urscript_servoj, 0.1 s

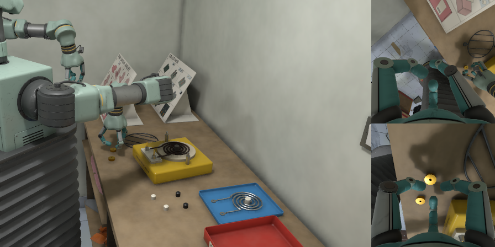R joints 88 18 -108 96 -119 85 -64, 480 -45 31, 1 0 -100, 50 -87 0, 31, tips 0 -25 132, 20 12 132, -20 12 132. L joints 105 44 -95 107 -123 102 -14, 536 218 238, 26 0 -97, 68 -71 18, 10, tips 0 -1 147, 16 -9 108, -17 -9 108. Torso joints 358. Base. Camera -585 -945 756, 81 44 -40, 50 -86 8
servoj([1.5335, 0.3064, -1.8878, 1.6780, -2.0833, 1.4797, -1.1254]) # right
rq_move(199) # right
set_thumb([0.000, -0.025, 0.132]) # right
set_index([0.020, 0.012, 0.132]) # right
set_middle([-0.020, 0.012, 0.132]) # right
servoj([1.8379, 0.7679, -1.6657, 1.8602, -2.1486, 1.7841, -0.2453]) # left
rq_move(238) # left
set_thumb([0.000, -0.001, 0.147]) # left
set_index([0.016, -0.009, 0.108]) # left
set_middle([-0.017, -0.009, 0.108]) # left
set_torso([0.358])
set_base([0.000, 0.000, 0.0000])

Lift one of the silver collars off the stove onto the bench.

servoj([1.6015, 0.4416, -1.8924, 1.8066, -2.0621, 1.5004, -1.1549]) # right
rq_move(197) # right
set_thumb([0.000, -0.024, 0.132]) # right
set_index([0.021, 0.012, 0.133]) # right
set_middle([-0.021, 0.013, 0.132]) # right
servoj([1.8384, 0.7669, -1.6658, 1.8607, -2.1489, 1.7849, -0.2443]) # left
set_index([0.016, -0.010, 0.109]) # left
set_base([0.000, 0.000, -0.0002])
